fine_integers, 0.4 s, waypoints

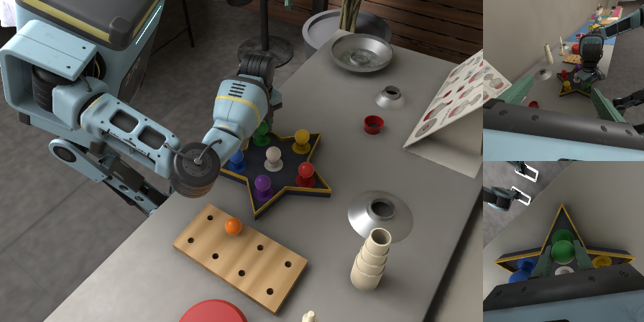R 443 -39 63, 0 0 -100, 76 65 0, 38. L 541 197 329, 8 -93 -35, -95 4 -31, 110. Base. Camera 603 -795 838, -19 62 -76, 98 20 -8
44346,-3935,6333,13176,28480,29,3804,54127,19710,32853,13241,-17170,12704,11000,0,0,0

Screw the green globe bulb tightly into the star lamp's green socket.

44208,-3967,6336,12743,28688,42,3112,54093,19695,32899,13238,-17176,12709,11000,7,3,1
